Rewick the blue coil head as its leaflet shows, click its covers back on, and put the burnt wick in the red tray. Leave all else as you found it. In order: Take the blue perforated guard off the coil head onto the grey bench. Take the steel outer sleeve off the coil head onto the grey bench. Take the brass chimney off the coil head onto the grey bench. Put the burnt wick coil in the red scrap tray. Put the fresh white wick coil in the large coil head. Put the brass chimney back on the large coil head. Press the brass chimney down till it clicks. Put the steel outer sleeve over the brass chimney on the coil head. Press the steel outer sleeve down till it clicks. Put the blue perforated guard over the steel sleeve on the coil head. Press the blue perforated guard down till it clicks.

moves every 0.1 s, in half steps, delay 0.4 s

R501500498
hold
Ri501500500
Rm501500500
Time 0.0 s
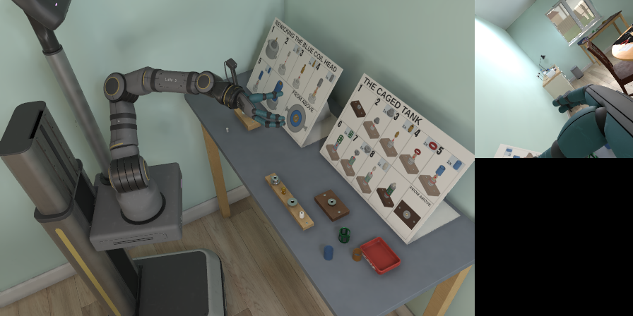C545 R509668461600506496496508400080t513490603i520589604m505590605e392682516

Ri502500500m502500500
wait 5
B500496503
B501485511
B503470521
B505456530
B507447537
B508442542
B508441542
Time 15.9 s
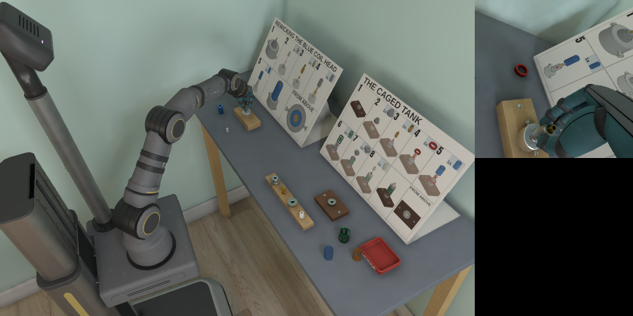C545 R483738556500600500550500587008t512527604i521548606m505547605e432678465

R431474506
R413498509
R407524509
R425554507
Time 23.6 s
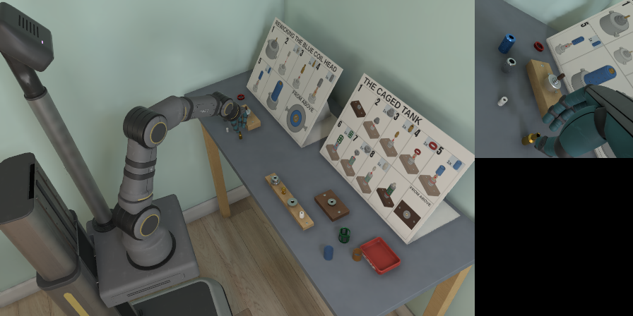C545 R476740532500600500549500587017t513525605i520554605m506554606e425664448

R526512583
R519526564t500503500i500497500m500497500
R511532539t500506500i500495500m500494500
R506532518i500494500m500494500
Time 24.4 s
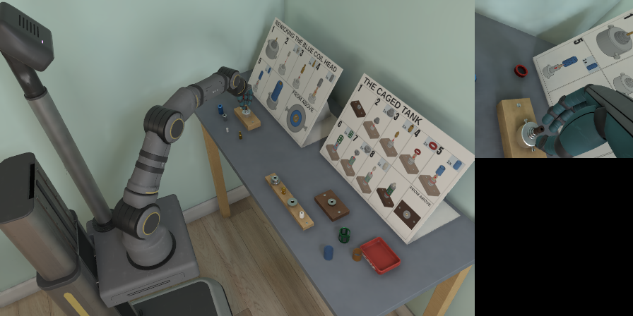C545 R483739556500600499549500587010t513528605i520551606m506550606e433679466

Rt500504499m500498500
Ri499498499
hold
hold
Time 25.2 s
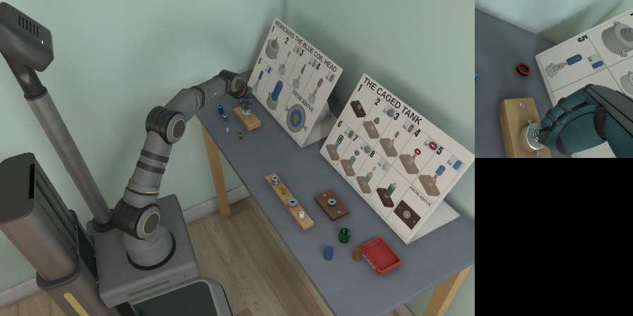C545 R483741556500600500549500587002t513532604i520547605m505545605e433679466

R545470436507514492500
R559482414508518491500
R571490397508522491500
R574494390509524489500
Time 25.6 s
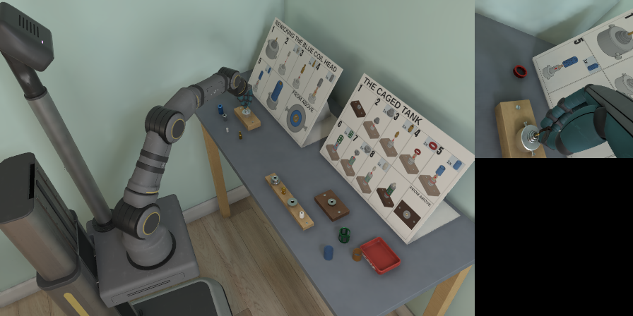C545 R484737555501600500550499586001t512532604i520547605m505545605e432677464

R576494388509524489500
R574496387509524489500
R574496387508524491500
R571496387506524490500
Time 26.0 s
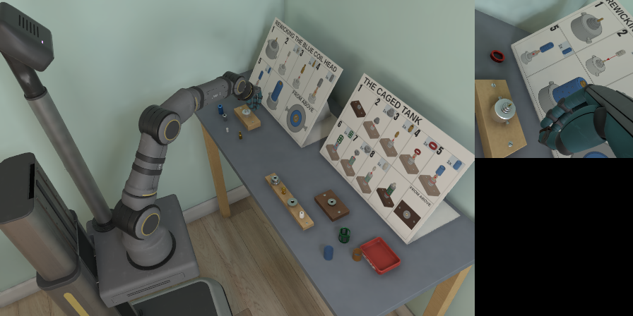C545 R494734541506600505559492580001t512532604i520547605m505545605e431670454

R571496384506524490500
R570498383506524490500
R568500382506524490500
R567500383505524491500
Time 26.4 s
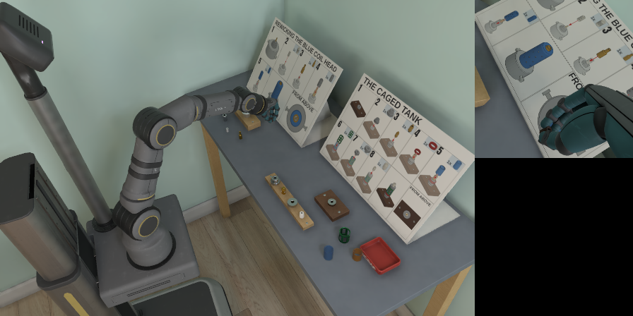C545 R508733522513599509569484570001t512532604i520547605m505545604e430666446

R564502383505524491500
R564500383505524491500
R564502381504522493500
R561502381504522493500
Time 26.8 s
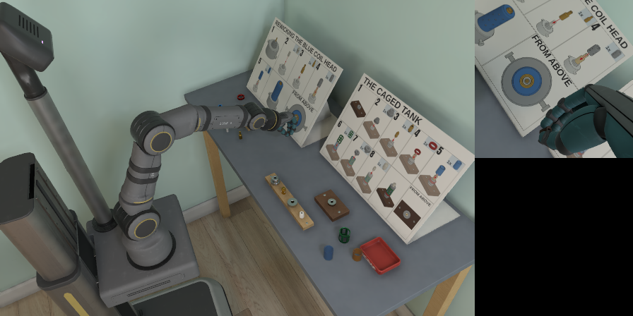C545 R520733502521597511577477559001t512532604i520547605m505545604e431664439

R559504379502522494500
R557504380502522491500
R555504378501522493500
R555506378501522493500
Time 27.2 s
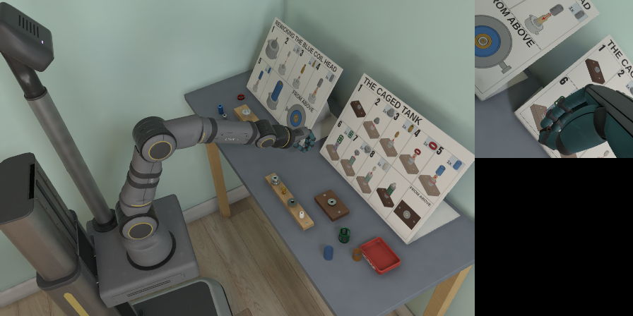C545 R532733482527596510584471547001t512532604i520547605m505545604e434664432

R554506377501522496500
R552506376501522496500
R551506374500522494500
R549506376500522494500
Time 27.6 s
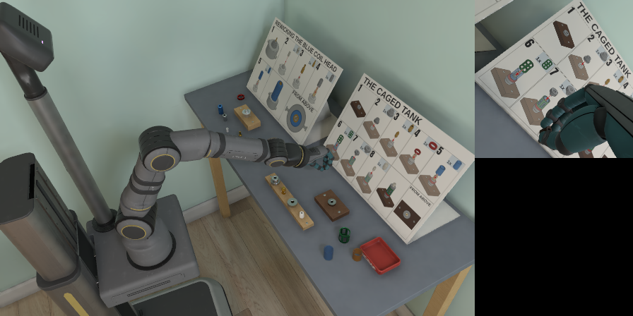C545 R542734462532594508588467535001t512532604i520547605m505545604e438665424

R549508376498522496500
R546510376498522496500
R546510376498520496500
R545510378498520496500
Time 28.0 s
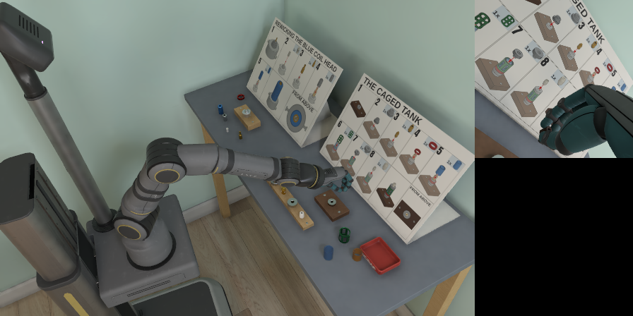C545 R552735440536593504591465523001t512532604i520547605m505545604e442668417

R542512388500520497500
R537518402500518497500
R526522430500512497500
R517524453498508499500
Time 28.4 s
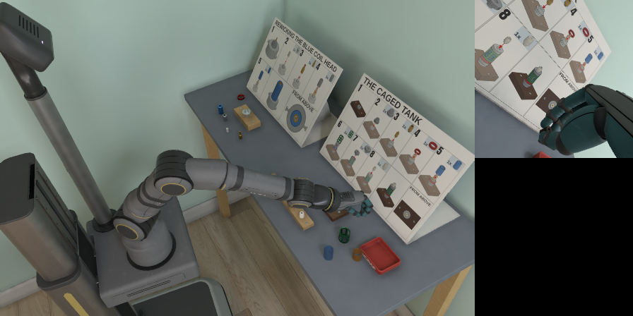C545 R560736419538593499592463512001t512532604i520547605m505545604e447673411

R508518478498504499500
hold
hold
hold
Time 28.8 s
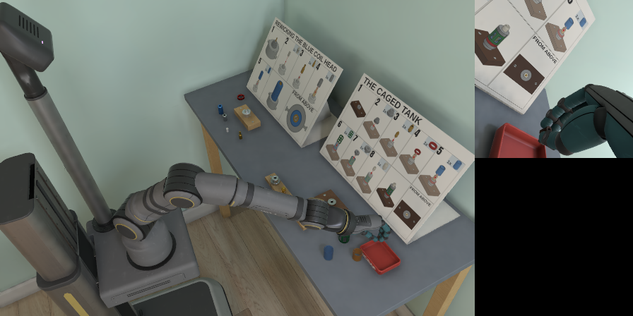C545 R567740403538592495592462504001t512532604i520547605m505545604e452678407

hold
hold
hold
R500500503
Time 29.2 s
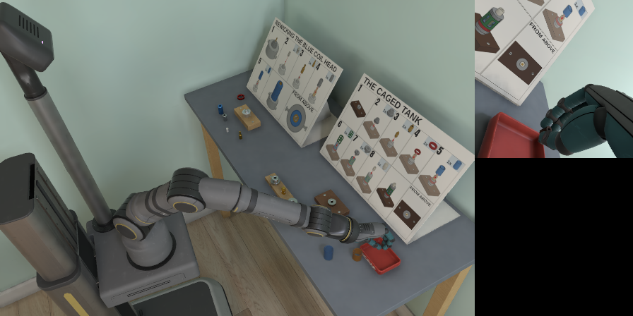C545 R567741401539592494592461503001t512532604i520547605m505545604e453679407

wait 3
R504512495
R505524491
R509538487
R510542485
R509540489
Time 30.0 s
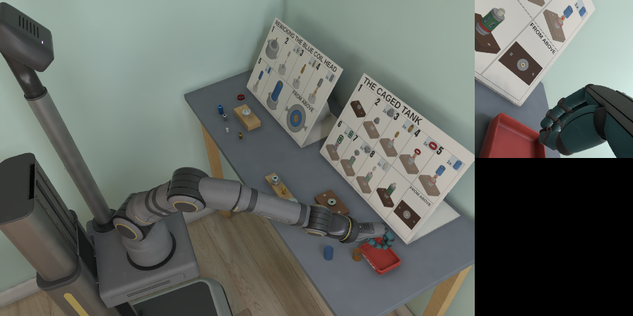C545 R567741402539592494592461503001t512532604i520547605m505545604e453679407

R505532494t501502499i500499500
R501520498t500501500
R500510500t500499500i500501500m500501500
Rt500498500m500502500
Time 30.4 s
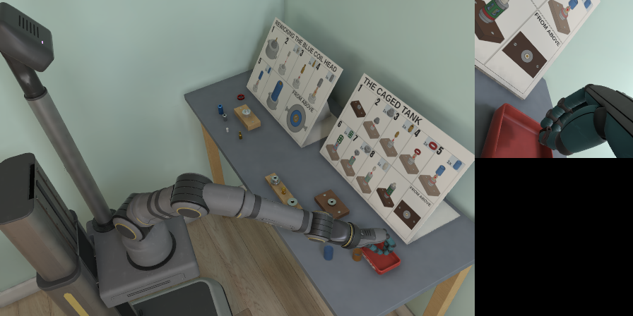C545 R569748400539592494592461503001t512532604i520547605m505545604e455684404

Rt500498500i500502500m500503500
Rt500497500i500503500m500503500
Rt500495500i500505500m500506500
hold
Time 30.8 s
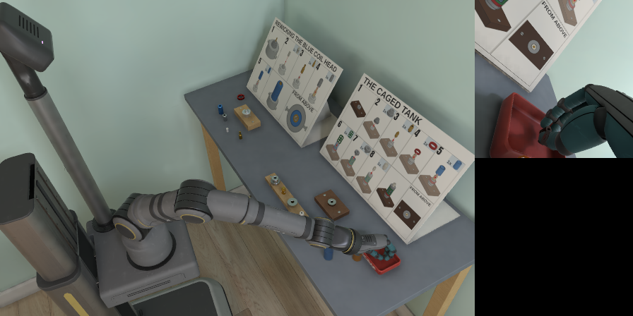C545 R569751399539592494592461503003t512531604i520548605m505546605e456685403

Ri500503500m500504501
R500494500
R500480500
R499460504t500499500
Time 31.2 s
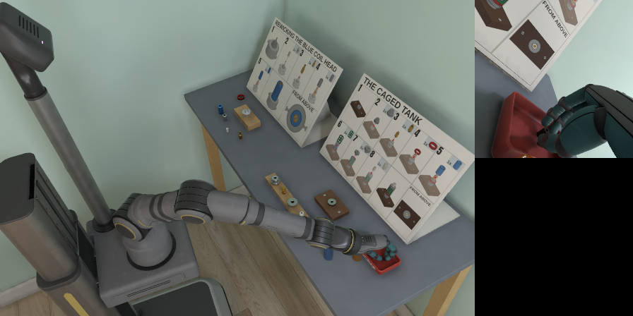C545 R569751399539592494592461503011t512527604i520551605m505551604e456685403

R498438511500498500500
R492428530502496501500
R482434561502492504500
R473446593502488504500
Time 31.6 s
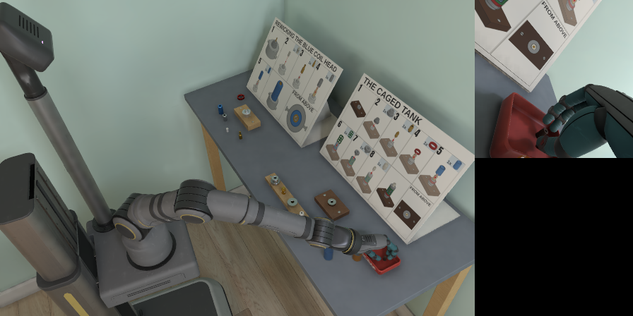C545 R569750399539592494592461502015t512526604i520553605m505554605e455684404

R464460612500484506500
R459470621502482507500
R456478624502480507500
R455482625503478505500
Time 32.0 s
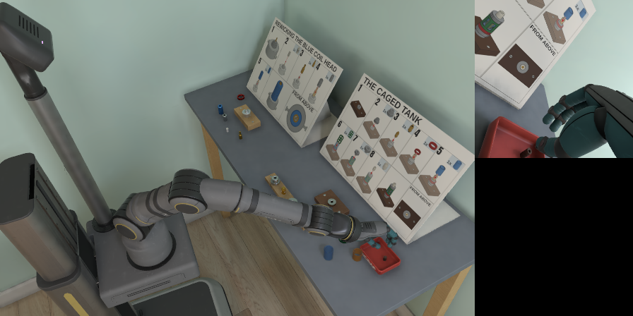C545 R567739406538592496592462505016t512525604i520553605m505554605e451677410

R451488624502478504500
R448494624502476504500
R445498622499476504500
R443502620499474504500
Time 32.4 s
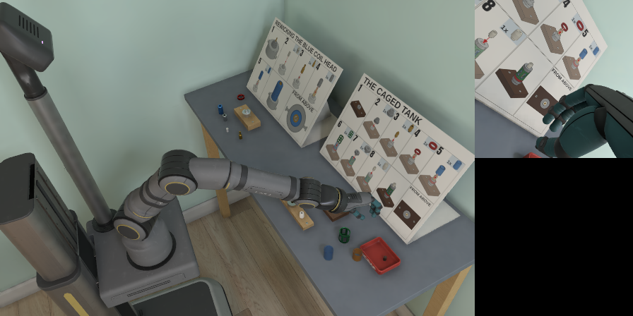C545 R560733427535594500593465515016t512525604i520553605m505554605e446670417

R440504618499474504500
R438506618499474504500
R436506617500474503500
R433504617500474503500
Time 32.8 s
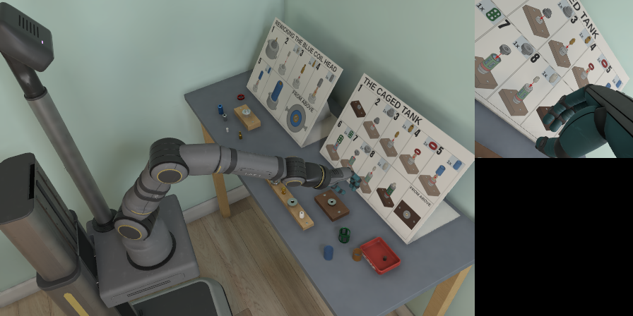C545 R550732448533594505590467528016t512525604i520553605m505554605e440666422

R429504613500474506500
R426504610499474504500
R423504608499474504500
R421504606499476504500
